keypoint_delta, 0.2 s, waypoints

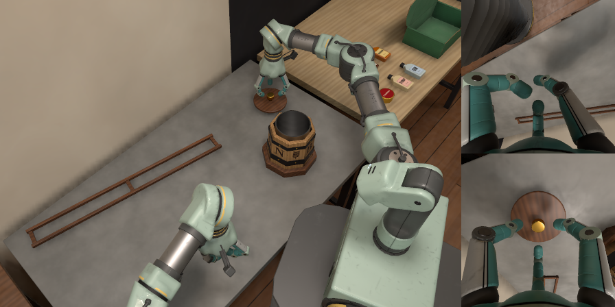R 110 1063 1091, 0 100 0, 3 0 -100, 57, tips 0 -37 147, 32 18 146, -32 19 146. L -61 943 409, 0 100 0, -64 0 -77, 10, tips 0 0 146, 17 -9 108, -17 -10 108. Base. Camera 1131, -3 80 60, 100 3 0

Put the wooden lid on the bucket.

R501517500499501482498500518t500507500i493495500m507495500 L500500500t500499500i500500500m500500500 B500500500
